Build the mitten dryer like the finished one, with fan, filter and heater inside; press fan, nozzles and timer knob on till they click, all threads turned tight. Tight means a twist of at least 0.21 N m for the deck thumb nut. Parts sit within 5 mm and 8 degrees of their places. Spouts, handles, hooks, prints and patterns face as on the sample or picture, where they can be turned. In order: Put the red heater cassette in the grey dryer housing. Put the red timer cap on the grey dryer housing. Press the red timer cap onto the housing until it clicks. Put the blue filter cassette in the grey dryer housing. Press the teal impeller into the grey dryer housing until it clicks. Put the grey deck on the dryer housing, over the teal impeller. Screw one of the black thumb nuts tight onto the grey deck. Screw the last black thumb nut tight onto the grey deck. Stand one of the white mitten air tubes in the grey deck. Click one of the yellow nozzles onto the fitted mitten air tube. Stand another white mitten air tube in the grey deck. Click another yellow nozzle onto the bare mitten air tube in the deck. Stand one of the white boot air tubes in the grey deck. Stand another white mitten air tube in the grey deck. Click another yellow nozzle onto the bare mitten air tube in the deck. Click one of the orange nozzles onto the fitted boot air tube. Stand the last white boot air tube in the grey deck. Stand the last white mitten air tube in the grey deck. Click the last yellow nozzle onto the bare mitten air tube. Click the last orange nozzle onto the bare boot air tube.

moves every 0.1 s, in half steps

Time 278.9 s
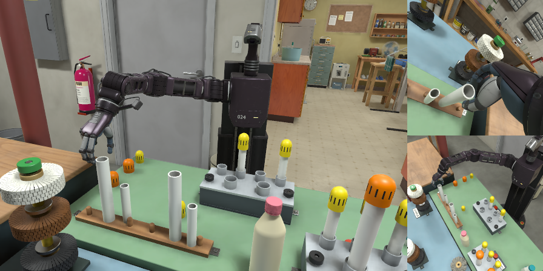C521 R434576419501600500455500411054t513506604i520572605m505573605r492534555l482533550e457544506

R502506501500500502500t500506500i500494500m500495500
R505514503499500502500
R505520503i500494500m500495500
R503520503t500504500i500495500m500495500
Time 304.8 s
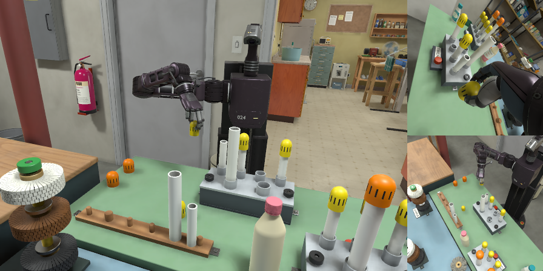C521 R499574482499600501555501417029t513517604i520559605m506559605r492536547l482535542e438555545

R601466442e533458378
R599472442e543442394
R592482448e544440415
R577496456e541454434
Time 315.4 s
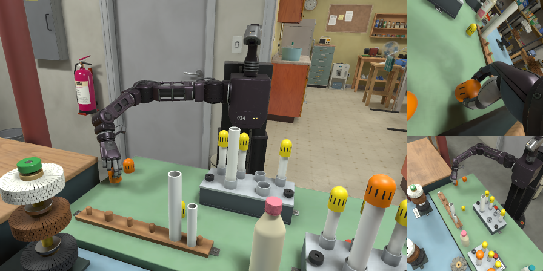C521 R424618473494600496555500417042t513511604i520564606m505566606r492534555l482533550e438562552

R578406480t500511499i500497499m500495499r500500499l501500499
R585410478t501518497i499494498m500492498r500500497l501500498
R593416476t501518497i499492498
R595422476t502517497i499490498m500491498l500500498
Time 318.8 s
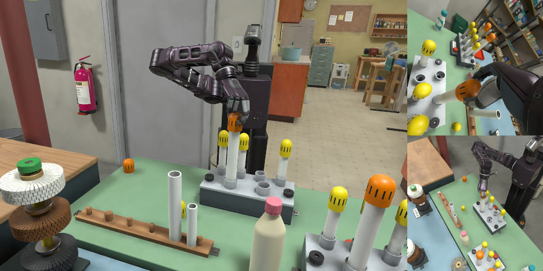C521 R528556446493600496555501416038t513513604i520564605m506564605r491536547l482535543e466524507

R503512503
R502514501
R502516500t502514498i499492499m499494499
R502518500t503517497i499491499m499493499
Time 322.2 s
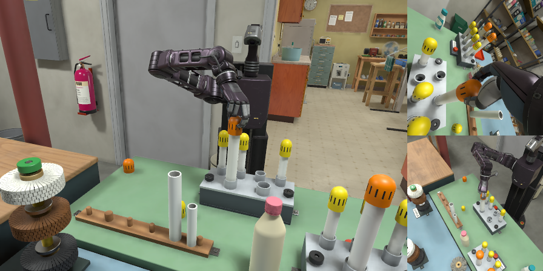C521 R528559446493600495555499416036t512514604i519562605m505563605r492537547l481535543e465526507

R500504502502500501500t503531490i499484496m499486495
R500502502t500508499i500496499m500496499
Rt500498500i500502500m500501500
R502498500t500497500i499504500m501504500
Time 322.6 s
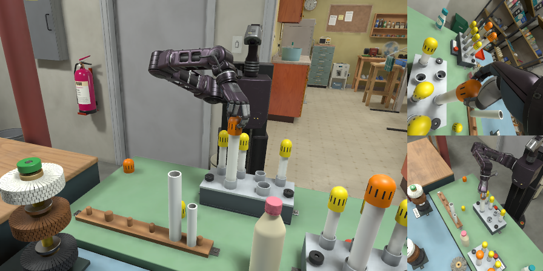C521 R528559446493600495555500416040t512512604i520564605m505564605r492537547l481535543e465526507

R500482502t500493499i499507500m500507500r500500501l500500501
R500464500t500489499i500514500m500514500r500498503l501499503
R497452497500502500500t501492500i500508500m500508500r500497504l501498504
R491452488500504500500t501498500i501502500m500503500r500499503l500499503
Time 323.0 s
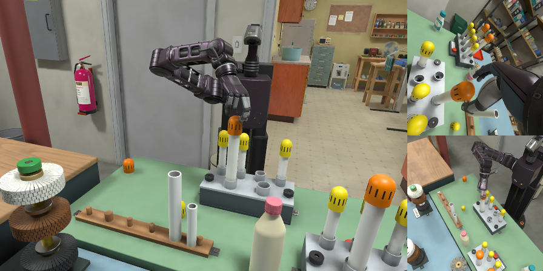C521 R527552445493600496554501416061t512502604i519575605m505575605r492534550l482534546e466524507

R474458470502510500500r500500502l500499504
R454468450501518498500t500503500r500500502e511484501
R440484433501524496500e512486499
R432500426501526496500r500500502e510498491
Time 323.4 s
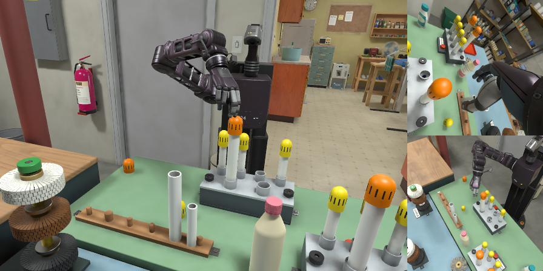C521 R517547435494600498544501410056t513505604i520573605m505574605r492534552l482533549e468522507

R429524425501526498500r500500502l501500501e508516482
R430544427500526498500
R432556426500526498500r500500502
R435562430500524498500
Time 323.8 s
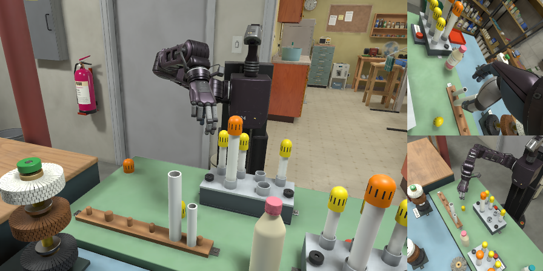C521 R503556420497600500527501404056t513505604i520573605m505574605r492534555l482533550e470526502

R438566433500522498500
R438570435499522496500
R441572439499522496500
R446568443500522498500
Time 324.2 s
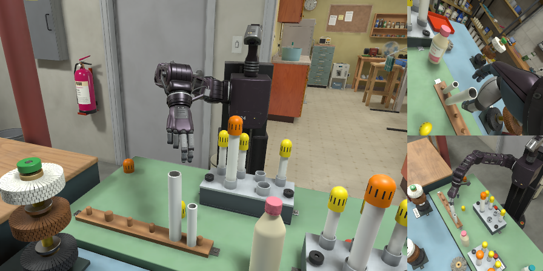C521 R491569407499600501513501401056t513505604i520573605m505574605r492534555l482533550e472535495

R460556456498516500500
R474542471498510500500
R489522488498506500500
R497508497
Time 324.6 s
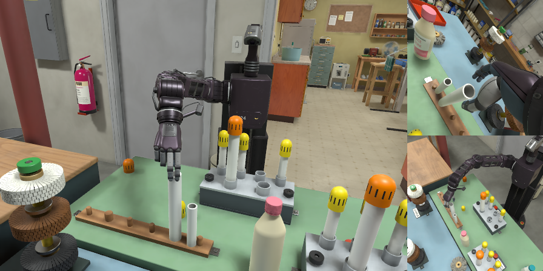C521 R486577402500600500506500400056t513505604i520573605m505574605r492534555l482533550e476541491

hold
hold
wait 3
R503496503
hold
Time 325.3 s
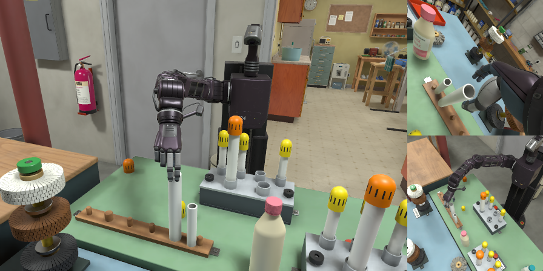C521 R486577402499600500506500400056t513505604i520573605m505574605r492534555l482533550e476541491

hold
hold
R503506503t500507500i500495500m500495500
R503514505500500498500
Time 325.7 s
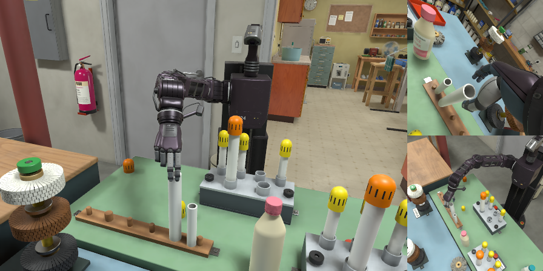C521 R486578402499600500506500400050t513508604i520571605m505571605r492534555l482533550e476541491

R503518505i500495500m500495500
R503516503t500504500i500495500m500495500
R502514501t500504500i500495500m500495500
R502512501t500504500i500495500m500495500
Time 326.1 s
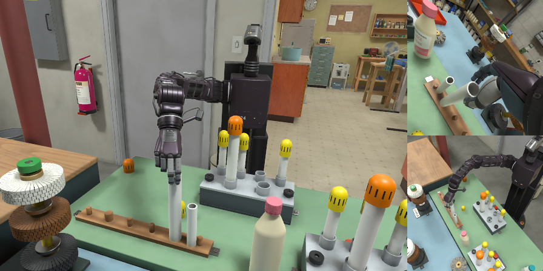C521 R486581402500600500506500400039t513514604i520564605m505565605r492534555l482533550e474542492

Rt500504500i500495500m500495500
Rt500504500i500495500m500496500
Ri500495500m500496500
Rt500503500i500495500m500496500
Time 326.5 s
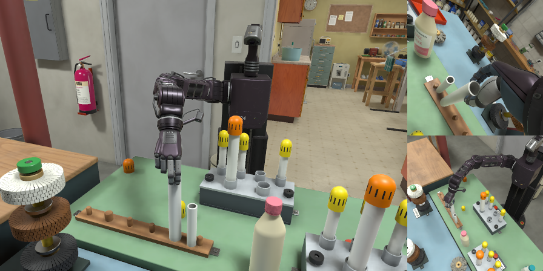C521 R486582402500600500506500400031t513517604i520559605m505560605r492534555l482533550e474543492

Rt500499500i499500500m500495500
R503496503t500503500i499498500m500499500
R503478503t501512498i499495499m500497499r500500499l500500499
R503454503t501520495i499491497m500494497r500500498l500500498
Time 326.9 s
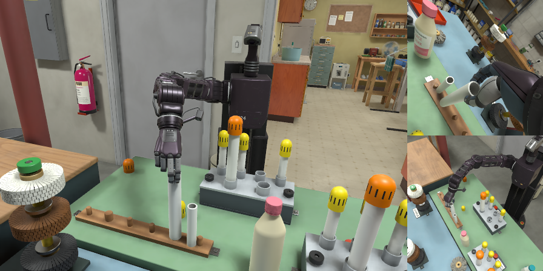C521 R486579402500600500506500400029t513518604i520559606m505559605r492534555l482533549e474542492

R507422504m500493497
R512402507t501518495i499489497m500491497r500500498l501500498
R519390512m500490497r500500498l501500498e536446497
R529390515t502518496r500500498
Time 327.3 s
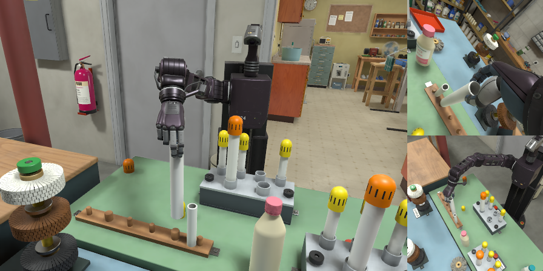C521 R488561404500600500506500400028t513518604i520558605m505559605r492534552l483533547e479535491

R540400521t502519495r500500498l500500498
R552416528t502520495r500500498l500500498
R569436538r500500498
R584448547r500500498l500500498
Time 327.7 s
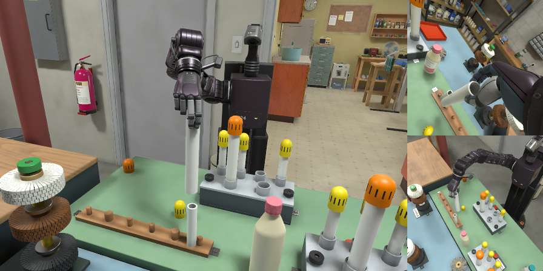C521 R499545409500600500506500400027t513518604i520558605m505559605r492534550l482533545e483526493

R596464552t502521494r500501498l500501498e499454529
R602478555e504452532
R603490556e509456527
R605494556e513466519
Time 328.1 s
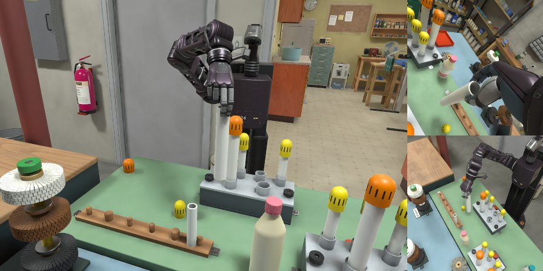C521 R519541420500600500506500400027t513518604i520558605m505559605r492535548l482534543e484517499

R603502556i498489497r499501499l500501499e518472514
R603510556e523476509
R601522555e524480506
R598532552e529482501
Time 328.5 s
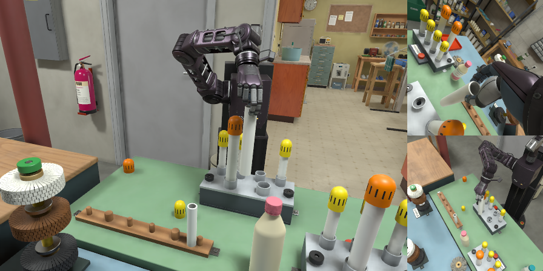C521 R538544430500600500506500400027t513518604i520558605m505559605r491536547l482535542e488512501

R593544549e530486497
R581552543e529492493
R560552532e523500492
R536544520e513504493
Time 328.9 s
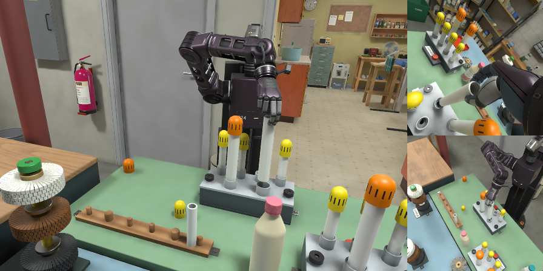C521 R552554437500600500506500400027t513518604i520558605m505559605r491536547l482535542e494510500

R517528510
hold
hold
hold
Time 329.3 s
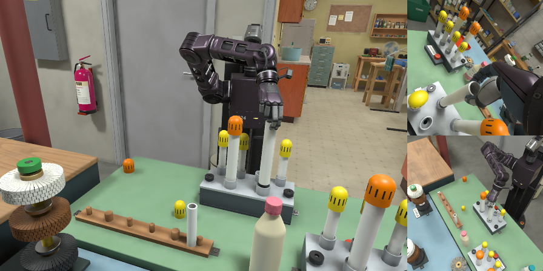C521 R553557438500600500506500400027t513518604i520558605m505559605r491536547l482535542e495510499

R502498501
R504500501
R505506503
R505510503
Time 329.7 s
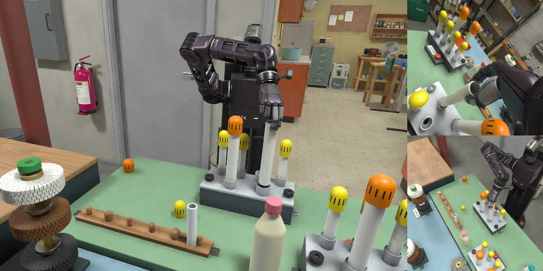C521 R554558438500600500506500400027t513518604i520558605m505559605r491536547l482535542e495510499

R503512503
R502510501
R502510501
R502510501
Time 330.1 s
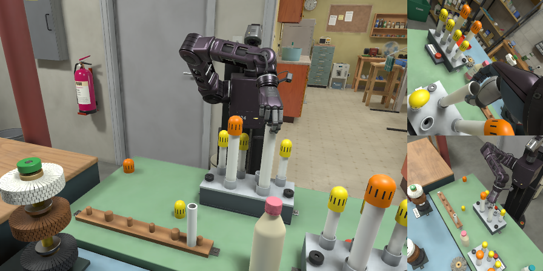C521 R554560438500600500506500400027t513518604i520558605m505559605r491536547l482535542e494511499

R502512501
R502512501
R502512501
R503512503
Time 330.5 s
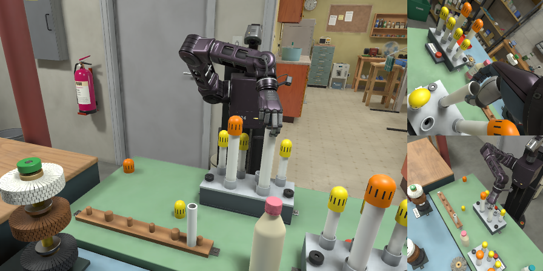C521 R554562438500600500506500400027t513518604i520558605m505559605r491536547l482535542e494512498

R503512503
R502512501
R502512501
R502510501
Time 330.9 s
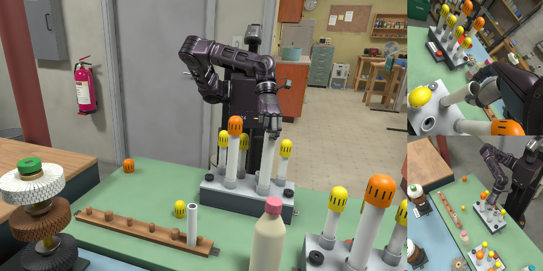C521 R554565438500600500506500400027t513518604i520558605m505559605r491536547l482535542e494513497

R502510501
R502512501
R503512503
R503510503
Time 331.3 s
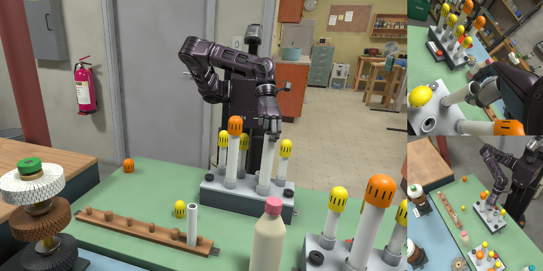C521 R554566438500600500506499400027t513519604i520558605m505559605r491536547l482535542e494513497

R502510501
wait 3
R502506501t502513497i499494499m500494498
R502502500t500502500i500499500m500499500
Rt500498500i500502500m500502500
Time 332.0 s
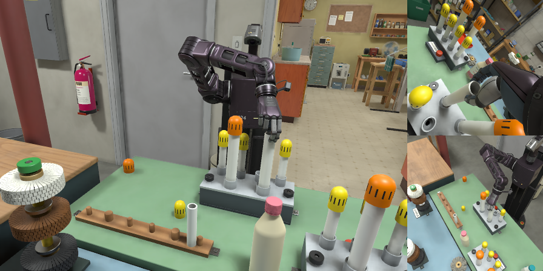C521 R554566438500600500506500400028t513518604i520558605m505559605r491536547l482535542e494514497

R502500500t500496500i500504500m500504500
R500484500t500493500i500508500m500508500r500499501l500499501e502490508
R498462499t500492500i500509500m500508500r500499504l501498502
R488446493t500495500r500499503l500499503
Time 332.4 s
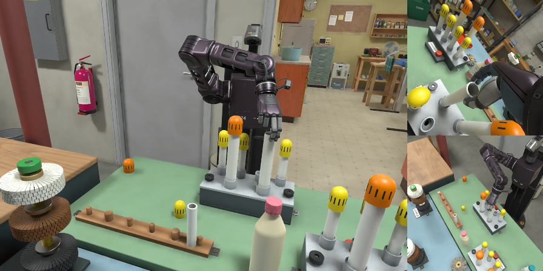C521 R553564438500600500506500400042t513511604i520566605m505566605r491535548l482534543e494512498

R478444485t500498500i500503500r500499506l500499503
R460458471l500499505
R447476460
R431498449t500501500r500500502
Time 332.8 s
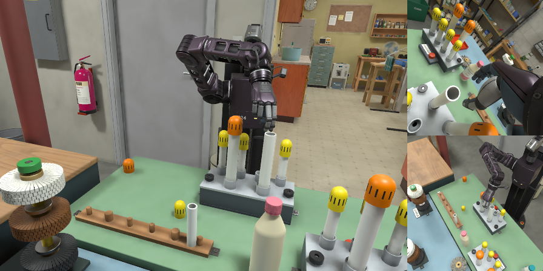C521 R546555432500600500506500400047t513509604i520569605m505569605r491534554l482533548e491513499

R421518442e469530491
R419538440l501500501
R421550442
R426560444
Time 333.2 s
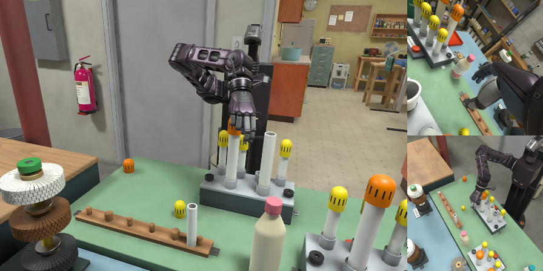C521 R530561421501600500506500400046t513510604i520569605m505569605r491534555l482532550e485520496

R429566446
R431570447
R431570449
R431572449e493552479
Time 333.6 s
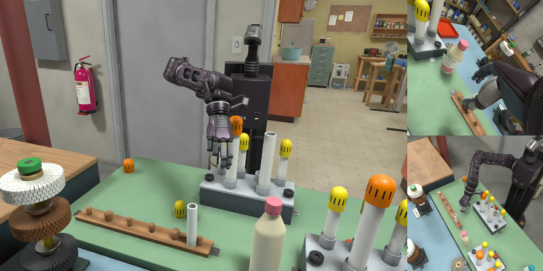C521 R516575410501600500506500400046t513510604i520569605m505569605r491534555l482532550e481531492

R434572451
R436570452
R439568456
R452560465
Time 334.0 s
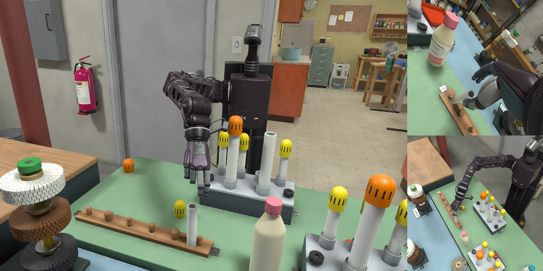C521 R502589400501600501506500400046t513510604i520569605m505569605r491534555l482532550e481543488

R469546477
R487524491
R498508499
hold
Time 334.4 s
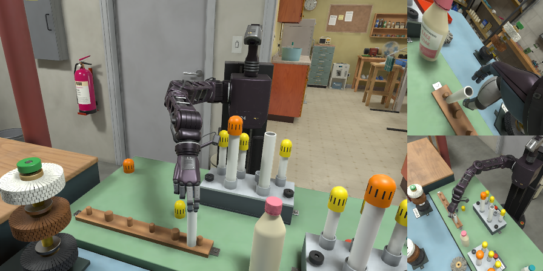C521 R498596397500600500506500400046t513510604i520569605m505569605r491534555l482532550e483548486

hold
hold
R502508501t500505500i500495500m500495500
R503518503
R503522503t500505500i500495500m500495500
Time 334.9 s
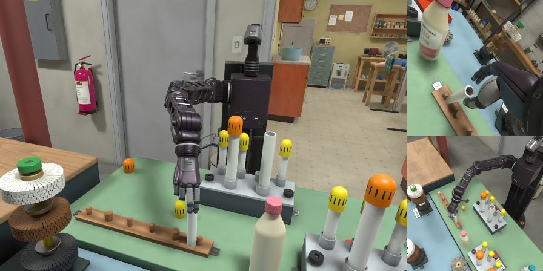C521 R498597397500600500506500400040t513513604i520565605m505566605r491534555l482532550e483549486

R502520501t500504500i500495500m500495500
R502516501t500504500i500495500m500495500
R502512501t500504500i500495500m500495500
Rt500504500i500495500m500495500
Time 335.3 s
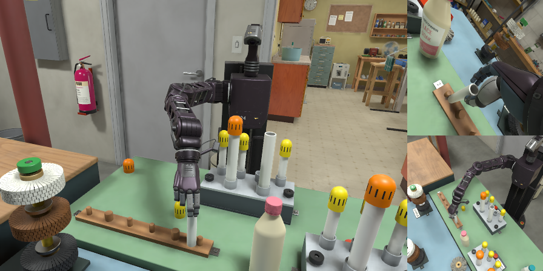C521 R498601396500600500506500400030t513518604i520559605m505560605r491534555l482532550e482551485

R501502504t500504500i500495500m500495500
Rt500504500i500495500m500495500
Rt500504500i500495500m500495500
R502498501t500499500i500495500m499500500
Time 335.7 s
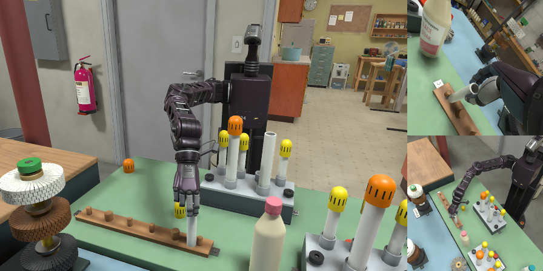C521 R498601397500600500506500400022t513520605i520554606m505555605r491534555l482532550e482551485

R502494501t500505499i500498499m500498499
R505476503500498500500t501514496i499495498m500495498r500500498l500501499
R505450505t502521494i499493497m500492497l500500498
R508416508t501515496i499494498m500494498r500500497e504454507
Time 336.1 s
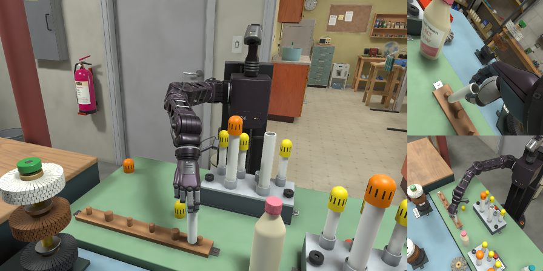C521 R498597397501600500507500400019t513522604i520553605m505555605r491534554l482533549e482549486

R512394514500498502500t501514496i499493498m499492497l501500498e506444509
R522382521500494502500r500500498l501501498e505440513
R530382530500492500500r500500498e501438518
R536386538500490500500m500492497r500500498l500500498
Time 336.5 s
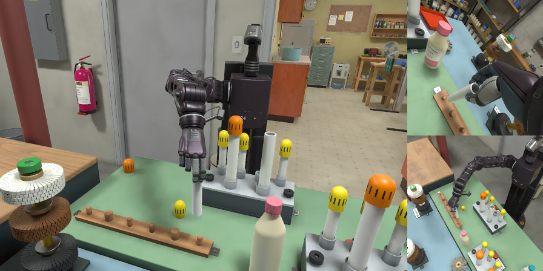C521 R502576400500600500510500400019t513522604i520553605m504554605r492534551l483533547e483537488

R540390545500490500500
R546396550500488500500r500500498l500500498
R551398553500488500500
R553400555500488500500r500501498l500501498e509446527
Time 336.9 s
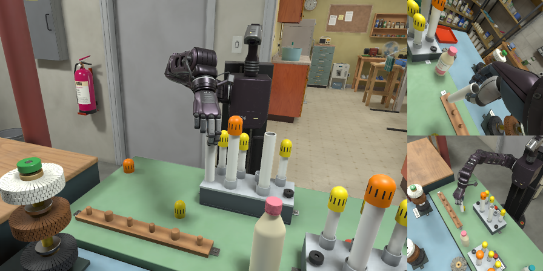C521 R510555409500600500517500402019t513522604i520553605m505554605r492534549l482533544e482526493

R553402555500486500500e515446525
R556404558502486500500e519448526
R559406563502484500500r500501499l500501499e522444530
R565416568500484500500e522442538
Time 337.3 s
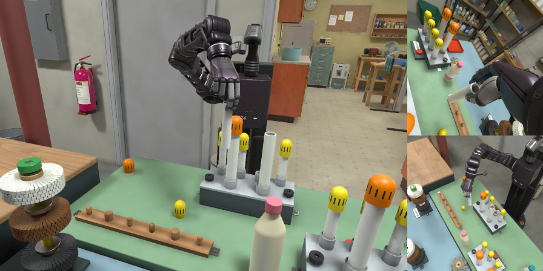C521 R520536420500600500526500404019t513522604i520553605m505554605r492535548l482534543e485516499

R571426575500482500500e519444541
R575448578500480500500
R576466580500480500500t501515496i499492498r500501499
R573494578502480500500t501517495i498491497m500491496
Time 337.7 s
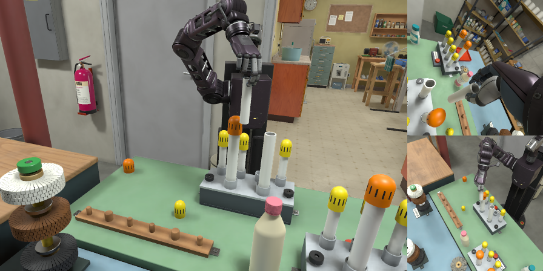C521 R534525435500600499539500408019t513522604i520553605m505554605r492535547l482535543e487507506

R571520575502482500500t501519494i498490497m500490496
R570550571502482500500t502520494m500489496
R566570566500484500500
R553590555500486500500e480508503
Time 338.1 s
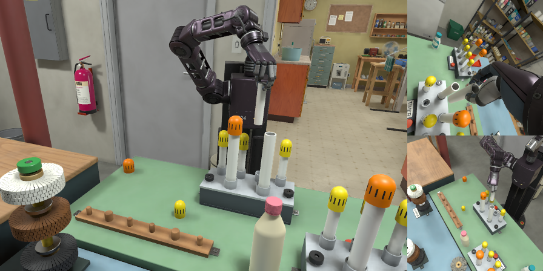C521 R547533449499600500549500413019t513522604i520553605m505554605r492536547l482535542e484506509

R542606543501490498500e481512499
R530614530501492498500e485518491
R522618521500494500500e492522484
R516618515500496500500e496524476
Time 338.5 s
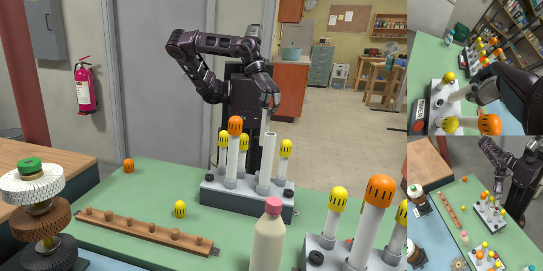C521 R553555456500600500554500416019t513522604i520553605m505554605r492536547l482535542e481509508

R511616510e499524473
R508598506e502524475
R503574503t501519494i499492497m499491496e503520481
R502542501t500514496i499494498m500493497
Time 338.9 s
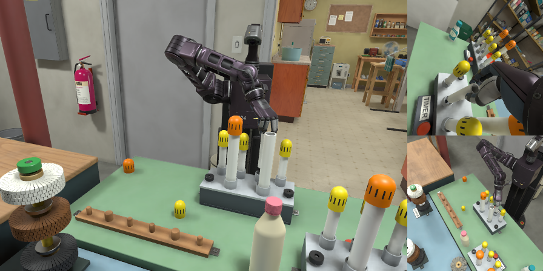C521 R555574457500600500555500417019t513522604i520553605m505554605r492536547l482535542e482513503

hold
hold
hold
hold
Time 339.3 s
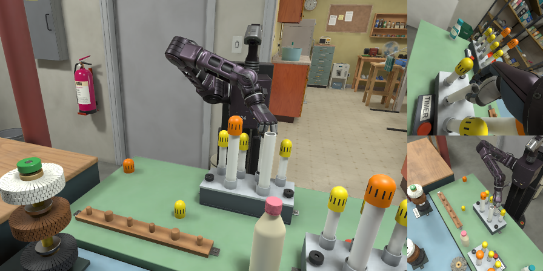C521 R555577457500600500555500417019t513522604i520553605m506554605r492536547l482535542e482514502

R503502503499500502500
R505508505495498503500
R505510505
R503512503
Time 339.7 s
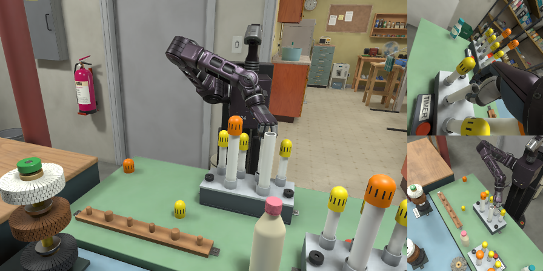C521 R555578457499600498556499417019t513522604i520553605m506554605r492536547l482535542e482514502

R502512501
R502512501
R502512501
R502512501
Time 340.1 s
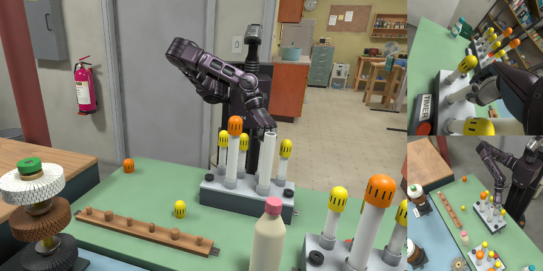C521 R555581457499600497556498417019t513522604i520553605m506554605r492536547l482535542e482515501

R502512501
R502512501
R502512501
R502512501
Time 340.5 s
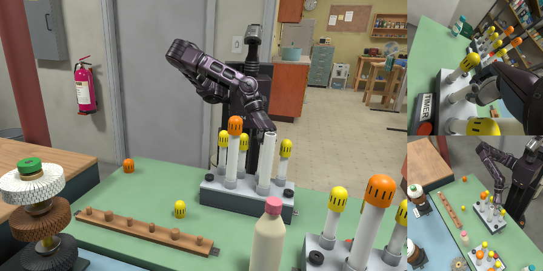C521 R555583457499600498556499417019t513522604i520553605m506554605r492536547l482535542e483516500

R502512501
R502512501t502514496m499492496
R502512501e505500497
R502512501
